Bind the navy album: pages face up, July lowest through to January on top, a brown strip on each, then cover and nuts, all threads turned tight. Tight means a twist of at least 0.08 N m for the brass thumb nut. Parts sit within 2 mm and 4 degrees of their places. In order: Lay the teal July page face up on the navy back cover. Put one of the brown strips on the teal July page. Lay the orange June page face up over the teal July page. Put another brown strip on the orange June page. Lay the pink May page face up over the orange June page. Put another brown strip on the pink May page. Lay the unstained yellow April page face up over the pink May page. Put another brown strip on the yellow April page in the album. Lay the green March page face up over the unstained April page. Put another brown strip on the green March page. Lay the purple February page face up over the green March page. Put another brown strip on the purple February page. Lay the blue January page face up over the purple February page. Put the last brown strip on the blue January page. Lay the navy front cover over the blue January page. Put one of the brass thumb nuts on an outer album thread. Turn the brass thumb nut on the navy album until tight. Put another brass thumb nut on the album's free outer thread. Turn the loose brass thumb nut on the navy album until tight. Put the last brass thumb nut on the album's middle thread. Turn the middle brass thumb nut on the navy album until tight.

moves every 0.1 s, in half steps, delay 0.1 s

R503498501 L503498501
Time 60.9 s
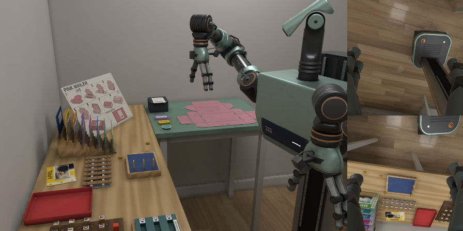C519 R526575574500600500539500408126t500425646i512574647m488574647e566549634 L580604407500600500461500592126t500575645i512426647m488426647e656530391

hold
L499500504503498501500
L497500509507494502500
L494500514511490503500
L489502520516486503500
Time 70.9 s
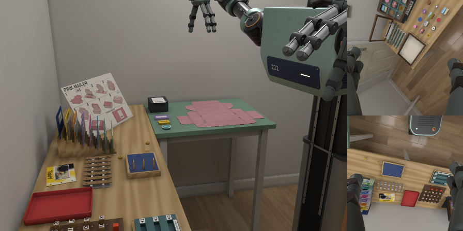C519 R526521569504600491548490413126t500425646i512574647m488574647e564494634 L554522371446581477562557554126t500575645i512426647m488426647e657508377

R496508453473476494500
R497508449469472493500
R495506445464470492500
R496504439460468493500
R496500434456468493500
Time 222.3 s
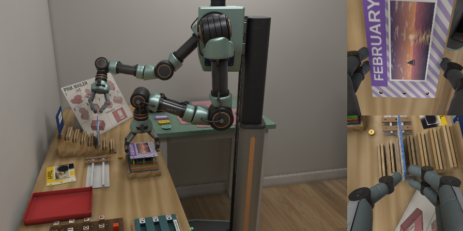C519 R408620625497581441401488488010t500486645i512513646m488513647e489578657 L467642556499599511598499519105t500563646i512440647m488440647e545600546

hold
L502498499504500501500
L500498500507500502500
L499502498
L502504499504500501500
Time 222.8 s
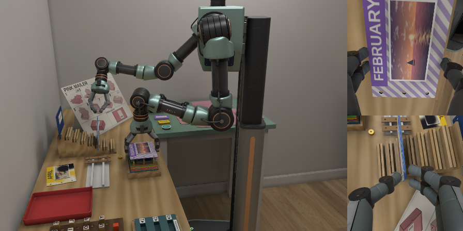C519 R408620625497581441402487487010t500486645i512513646m488513647e489578658 L467642556498599513598499519105t500563646i512440647m488440647e546600543

L502506499
L502506499
L502506499
L503506501
L503504501
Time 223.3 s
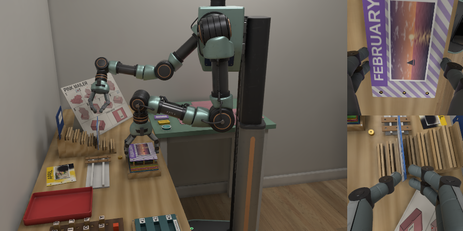C519 R408620625497581441402487487010t500486645i512513646m488513647e489578657 L467644556498599515598499519105t500563646i512440647m488440647e546600541

hold
hold
hold
L502502499
L502508499
L502516499
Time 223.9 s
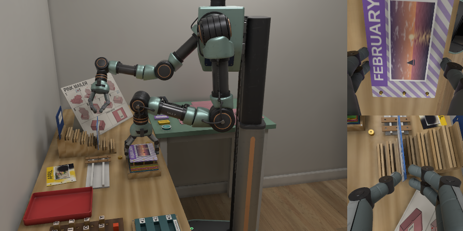C519 R408620625497581441402487487010t500486645i512513646m488513647e489578657 L467645556498599515598499519105t500563646i512440647m488440647e546600542

L502520499498500501500
L502514499
hold
hold
hold
Lt500496501i500504501m500504501
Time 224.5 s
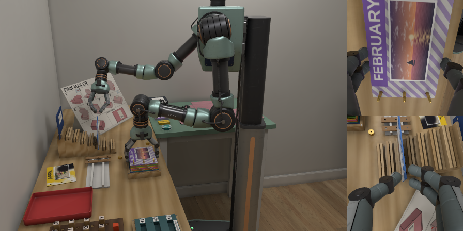C519 R408620625497581441402487487010t500486645i512513646m488513647e489578657 L466648556498599514598499519105t500562646i512440647m488440647e547600542

Lt500501500i500500501m500500501
Lt500502500i500498500m500498500
Lt500503500i500497500m500497500
Lt500503500i500496500m500496500
Lt500503500
Lm500497500
